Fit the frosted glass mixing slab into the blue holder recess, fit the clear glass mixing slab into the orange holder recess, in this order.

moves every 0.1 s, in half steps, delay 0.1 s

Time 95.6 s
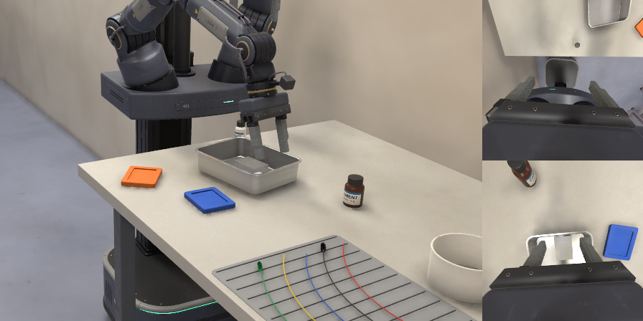C521 R524630604521595477428500431067e462547672 L512573694500600500413500451110e528507771

hold
L500498502
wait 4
R500496502
hold
R500496504
hold
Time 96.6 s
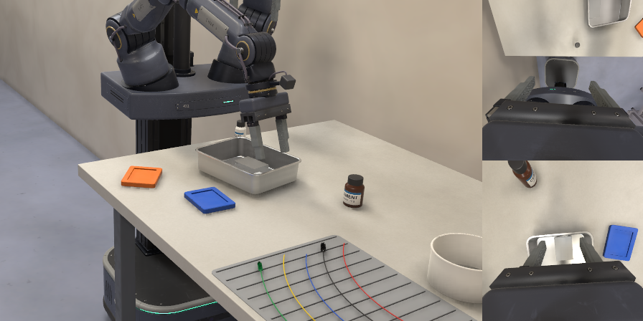C521 R524630604522595477428500431067e462547673 L512573694500600500413500451110e528507771

hold
R498500502
R498508502
R498520504
R495542506500498500500
R495556506
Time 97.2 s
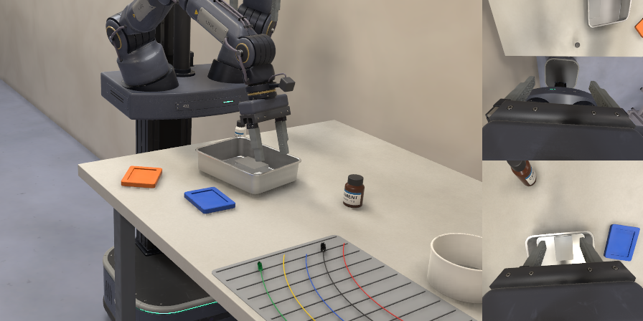C521 R524633605522595477428500431067e462549672 L512573694500600500413500451110e528507771

R495556506
R498546504500500500500
R498532502
R500522502
hold
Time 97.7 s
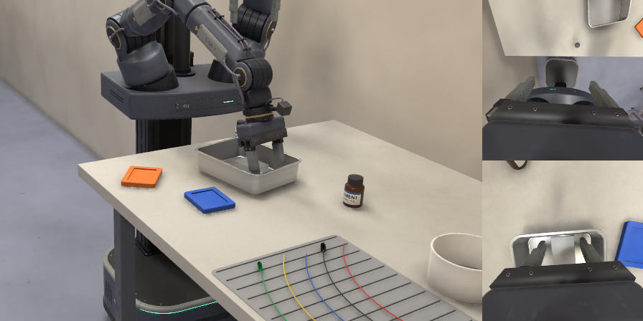C521 R523646605522595478429500430067e464554670 L512573694500600500413500451110e528507771

R500502502
hold
R500498502500500500471
hold
hold
hold
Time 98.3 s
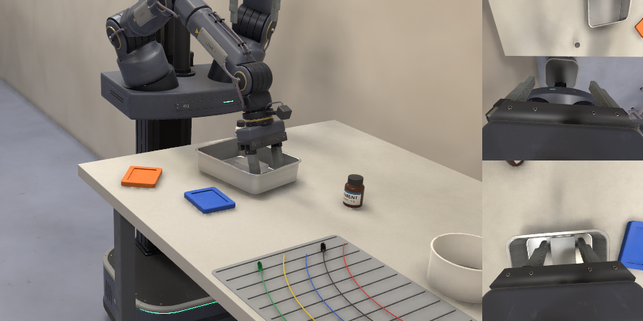C521 R523646605522595478428500430049e464554670 L512573694500600500413500451110e528507771

hold
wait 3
R498486502
R498470502
R500442502
R498420500
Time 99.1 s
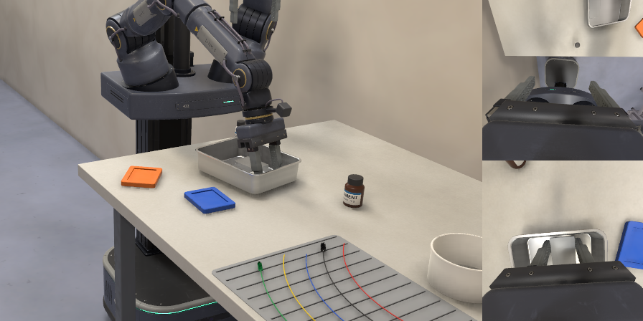C521 R523643605522595478428500430049e463551671 L512573694500600500413500451110e528507771

R481412484500504500500
R459426464500508500500
R437450442500514500500
R424476430500518500500
R419494426500518500500
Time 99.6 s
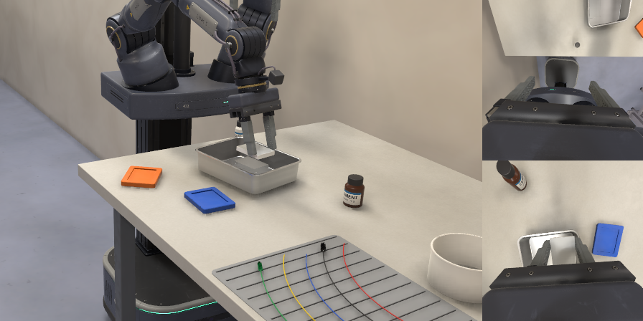C521 R514625596520595476424500436049e456548669 L512573694500600500413500451110e528507771

R419504428500518500500
R424524432500518500500
R437544444500514500500
R457556462498510502500
R476558480
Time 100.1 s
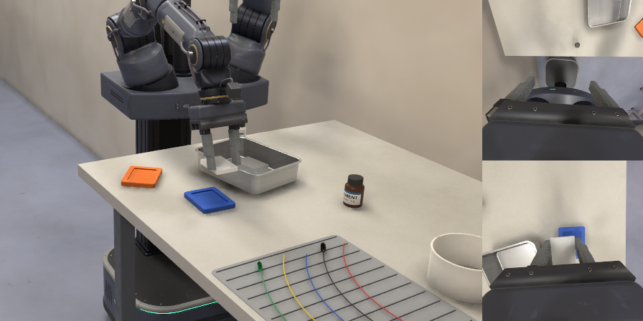C521 R495632578516595474415500447049e451560662 L512573694500600500413500451110e528507771

R492546495
R498528500
R500510504
R500502504
hold
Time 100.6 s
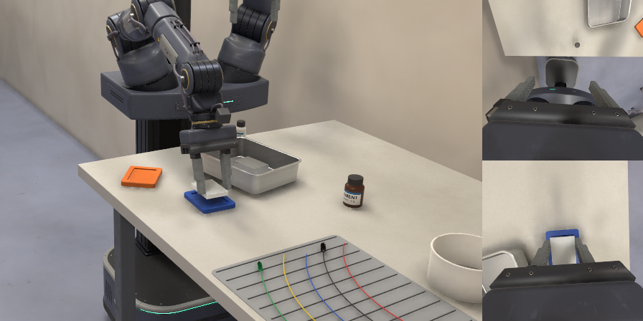C521 R493641576515595473414499449049e451563660 L512573694500600500413500451110e528507771

hold
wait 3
R502498504
hold
hold
hold
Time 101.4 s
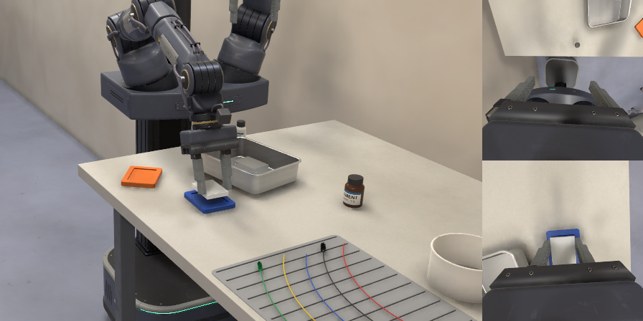C521 R494641577515595473414499449049e452563660 L512573694500600500413500451110e528507771

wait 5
R498506502500502498500
R498514500
R498516500
R500510500
R500508502
R500508504
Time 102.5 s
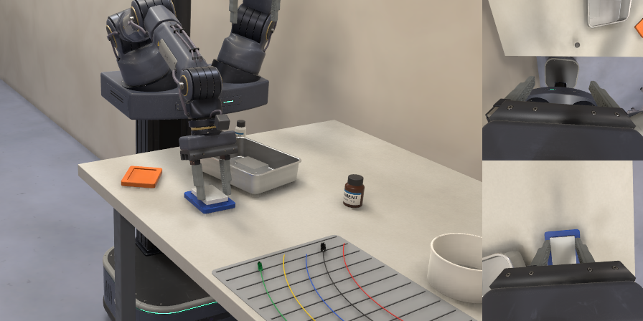C521 R494644576516595473414500449049e452566660 L512573694500600500413500451110e528507771

hold
hold
R500500502500500500517
hold
hold
hold
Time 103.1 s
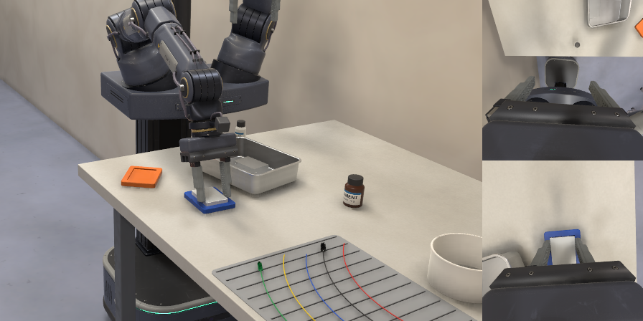C521 R494645576516595473414500449050e452566660 L512573694500600500413500451110e528507771

hold
R500498502
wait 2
R500486502
R500470504
R500442504
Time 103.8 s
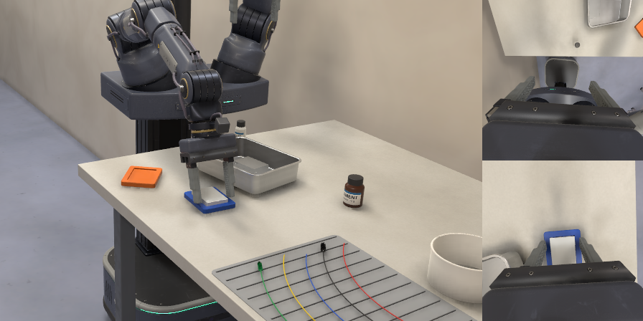C521 R494644576516595473414500449066e451565660 L512573694500600500413500451110e528507771

R499424506500502500500
R506420521502514500500
R512436541504526500504
R517458552506534501500
R517478554506536499506
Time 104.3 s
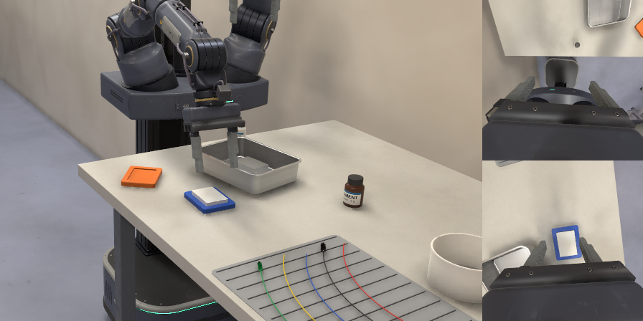C521 R496626583512596473407501464066e453551666 L512573694500600500413500451110e528507771

R517494556506538499500
R515498556506536501508
R517502556506536501500
R517502558504538498500
R517504558504538498500
